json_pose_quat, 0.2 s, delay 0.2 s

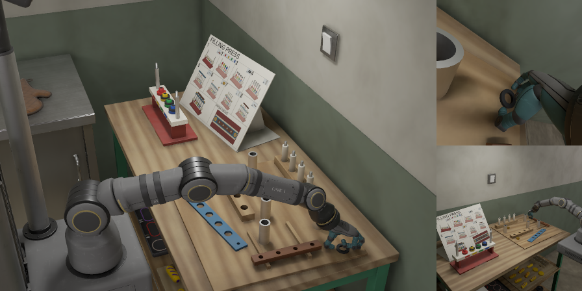R 707 -128 8, 0 0 -100, 91 -42 0, 30, tips 13 10 91, 13 69 91, 5 36 62. Base. Camera -25 -1082 1085, 30 79 -54, 93 -36 0
{"arm": {"position": [0.707, -0.128, 0.008], "rotation": [0.001, -0.843, -0.538, -0.002], "gripper": 0.030, "thumb": [0.013, 0.010, 0.091], "index": [0.013, 0.069, 0.091], "middle": [0.005, 0.036, 0.062]}, "base": [0.000, 0.000, 0.000]}

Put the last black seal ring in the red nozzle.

{"arm": {"position": [0.706, -0.129, 0.005], "gripper": 0.020, "thumb": [0.014, 0.016, 0.091], "index": [0.013, 0.061, 0.091]}}
